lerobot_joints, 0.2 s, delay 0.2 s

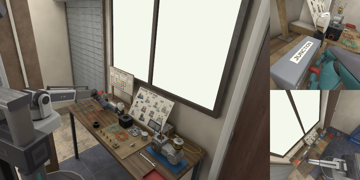R joints -2 70 209 133 72 -39, 749 -115 797, 42 -17 -89, -39 -92 0, 6, tips 18 30 104, 18 66 105, 6 35 85, -9 31 76, -18 31 67. Torso joints 706. Base. Camera -615 -978 1729, 84 35 -40, 40 -92 4
{"j1.pos": -2.4, "j2.pos": 69.9, "j3.pos": 209.5, "j4.pos": 132.9, "j5.pos": 71.8, "j6.pos": -39.4, "grip.pos": 6, "thumb_x.pos": 17.7, "thumb_y.pos": 29.8, "thumb_z.pos": 104.2, "index_x.pos": 17.7, "index_y.pos": 66.0, "index_z.pos": 105.0, "middle_x.pos": 6.3, "middle_y.pos": 35.5, "middle_z.pos": 84.9, "ring_x.pos": -8.6, "ring_y.pos": 30.6, "ring_z.pos": 75.9, "little_x.pos": -17.7, "little_y.pos": 31.3, "little_z.pos": 67.4, "t1.pos": 706.4, "forward.pos": 0.0, "left.pos": 0.0, "turn_left.pos": 0.0}

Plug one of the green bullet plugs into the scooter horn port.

{"j1.pos": -4.4, "j2.pos": 71.6, "j3.pos": 194.9, "j4.pos": 133.9, "j5.pos": 76.6, "j6.pos": -36.8, "grip.pos": 6, "thumb_x.pos": 17.7, "thumb_y.pos": 29.5, "thumb_z.pos": 103.8, "index_x.pos": 17.9, "index_y.pos": 66.0, "index_z.pos": 105.1, "middle_x.pos": 6.3, "middle_y.pos": 35.7, "middle_z.pos": 85.4, "ring_x.pos": -8.4, "ring_y.pos": 31.2, "ring_z.pos": 78.1, "little_x.pos": -17.8, "little_y.pos": 32.6, "little_z.pos": 70.8, "t1.pos": 706.4, "forward.pos": 0.2, "left.pos": 0.2, "turn_left.pos": 0.0}
